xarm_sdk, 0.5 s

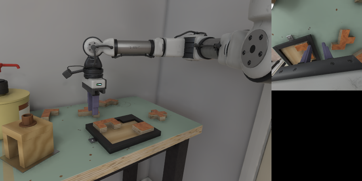R 732 35 63, -1 0 -100, 97 -24 -1, 35. Camera 226 376 299, 64 -72 -25, -73 -68 7
arm.set_servo_cartesian([731.7, 35.0, 63.0, -179.6, 0.3, 75.9])
arm.set_gripper_position(269)

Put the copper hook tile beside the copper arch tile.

arm.set_servo_cartesian([838.3, 74.2, 64.3, -180.2, -0.1, 66.6])
arm.set_gripper_position(324)
